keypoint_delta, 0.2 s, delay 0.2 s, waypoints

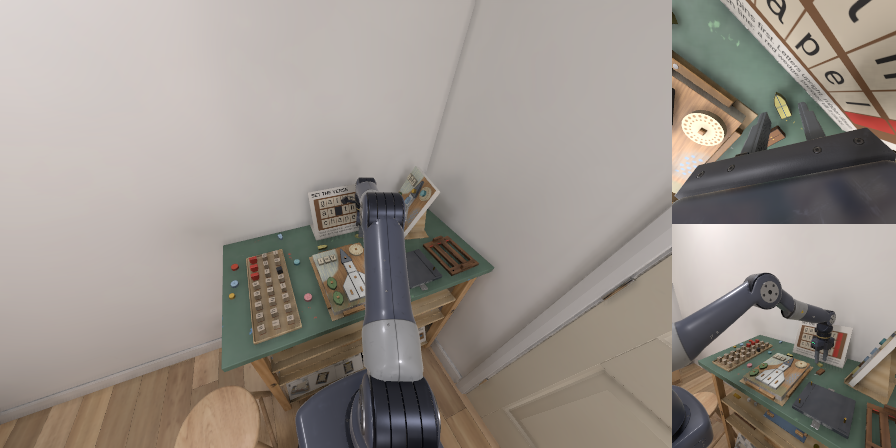R 111 666 725, 0 100 0, 16 0 99, 42. Base. Camera 702, 0 65 76, 100 0 0

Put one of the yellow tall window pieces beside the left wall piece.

R495510500507500513493500487 B500500500
